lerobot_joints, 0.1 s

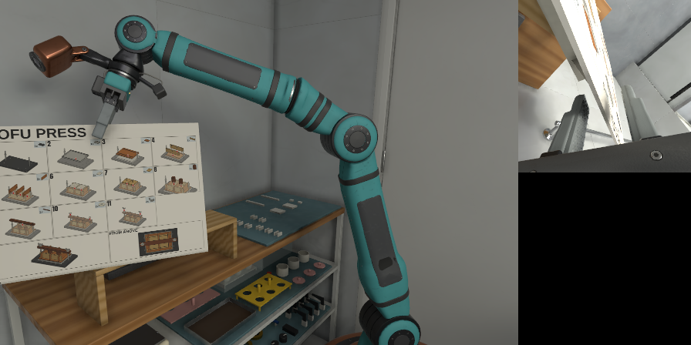R joints -56 12 60 18 87 -9, 423 663 407, -6 45 -89, -91 33 23, 36. Base. Camera -340 890 489, 73 -65 -22, -66 -75 1
{"j1.pos": -56.2, "j2.pos": 11.9, "j3.pos": 59.6, "j4.pos": 17.7, "j5.pos": 87.4, "j6.pos": -8.5, "grip.pos": 33, "forward.pos": 0.0, "left.pos": 0.0, "turn_left.pos": 0.0}

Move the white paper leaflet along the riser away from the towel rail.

{"j1.pos": -56.3, "j2.pos": 11.8, "j3.pos": 60.3, "j4.pos": 17.6, "j5.pos": 86.8, "j6.pos": -8.6, "grip.pos": 33, "forward.pos": 0.1, "left.pos": 0.0, "turn_left.pos": 0.0}
